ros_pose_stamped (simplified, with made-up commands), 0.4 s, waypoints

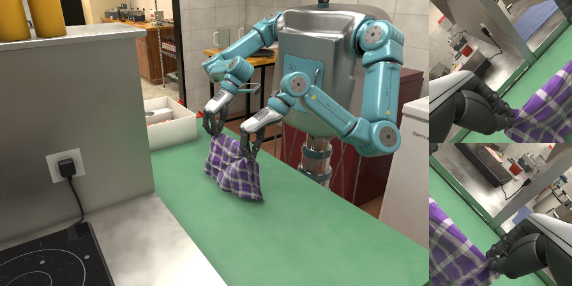R 495 5 159, 7 0 -100, 99 9 7, 0, tips 15 39 125, 27 48 125, 5 49 125. L 495 201 166, 9 -1 -100, -99 11 -9, 0, tips 14 -39 125, 25 -47 125, 5 -51 125. Base. Camera 986 865 601, -44 -78 -44, -86 50 -3
right_pose: {position: {x: 0.4949, y: 0.0052, z: 0.1589}, orientation: {x: 0.674, y: 0.738, z: 0.025, w: 0.024}}
right_gripper: {position: 0.0000}
right_thumb: {thumb_x: 0.0154, thumb_y: 0.0390, thumb_z: 0.1247}
right_index: {index_x: 0.0268, index_y: 0.0481, index_z: 0.1250}
right_middle: {middle_x: 0.0047, middle_y: 0.0490, middle_z: 0.1253}
left_pose: {position: {x: 0.4948, y: 0.2014, z: 0.1664}, orientation: {x: -0.665, y: 0.745, z: -0.033, w: 0.031}}
left_gripper: {position: 0.0000}
left_thumb: {thumb_x: 0.0140, thumb_y: -0.0388, thumb_z: 0.1251}
left_index: {index_x: 0.0249, index_y: -0.0470, index_z: 0.1247}
left_middle: {middle_x: 0.0046, middle_y: -0.0506, middle_z: 0.1254}
base: {forward: 0.0000, left: 0.0000, turn_left: 0.000}

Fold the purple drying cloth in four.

right_pose: {position: {x: 0.4943, y: 0.0028, z: 0.1999}, orientation: {x: 0.669, y: 0.743, z: 0.030, w: 0.026}}
right_thumb: {thumb_x: 0.0178, thumb_y: 0.0617, thumb_z: 0.1157}
right_index: {index_x: 0.0199, index_y: 0.0362, index_z: 0.1195}
right_middle: {middle_x: 0.0049, middle_y: 0.0415, middle_z: 0.1214}
left_pose: {position: {x: 0.4927, y: 0.2006, z: 0.2035}, orientation: {x: -0.673, y: 0.738, z: -0.032, w: 0.032}}
left_thumb: {thumb_x: 0.0173, thumb_y: -0.0617, thumb_z: 0.1162}
left_index: {index_x: 0.0196, index_y: -0.0354, index_z: 0.1193}
left_middle: {middle_x: 0.0049, middle_y: -0.0435, middle_z: 0.1217}
